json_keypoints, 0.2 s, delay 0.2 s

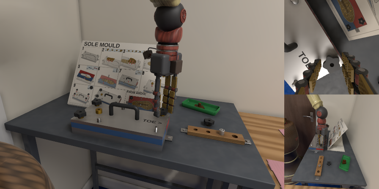R 539 -216 81, 1 0 -100, 84 -55 1, 44. Camera 17 -252 320, 92 19 -35, 21 -98 3
{"arm": {"points": [538.3, -215.5, 200.6, 512.2, -198.7, 80.4, 565.9, -233.6, 80.9]}}

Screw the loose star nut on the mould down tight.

{"arm": {"points": [538.6, -216.5, 199.8, 509.0, -226.9, 79.6, 569.6, -205.9, 80.0]}}
